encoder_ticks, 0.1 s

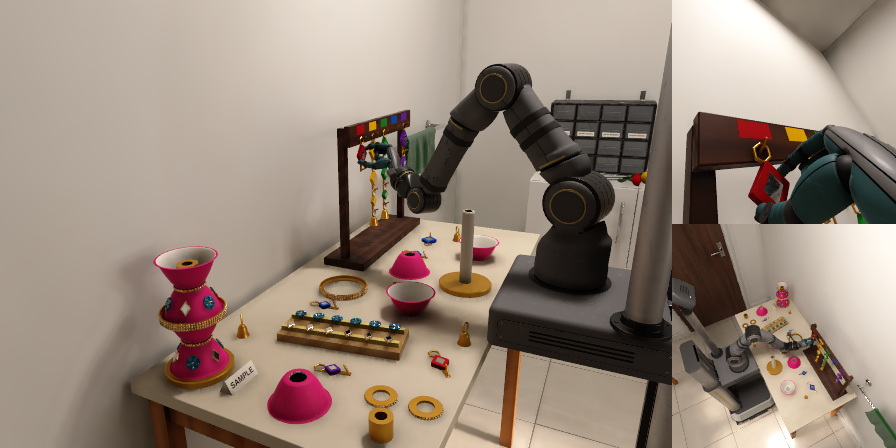R joints 16 32 1 120 14 -87 48, 576 -158 296, 100 -1 2, -2 -75 66, 20, tips 12 16 105, 13 59 105, 6 38 52. Torso joints 526. Base. Camera 17 1027 537, 46 -83 -31, -88 -47 -3
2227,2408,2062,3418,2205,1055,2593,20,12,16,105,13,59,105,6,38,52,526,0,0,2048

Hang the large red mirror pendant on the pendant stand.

2226,2409,2062,3418,2205,1054,2593,4,13,25,103,14,51,103,6,38,53,526,0,0,2048
